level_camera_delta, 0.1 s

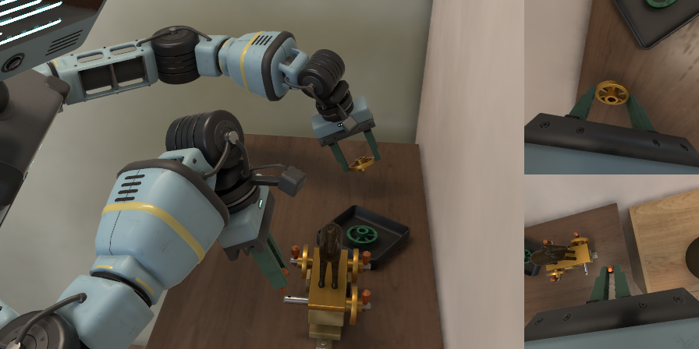R 19 570 698, 42 91 -6, -14 0 -99, 11. L 193 677 1187, 42 91 7, -91 42 2, 56. Base. Camera 761, 0 51 86, 100 0 0

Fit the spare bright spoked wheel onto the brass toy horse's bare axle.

R499500500500500500496 L484495482494494497492 B500500500
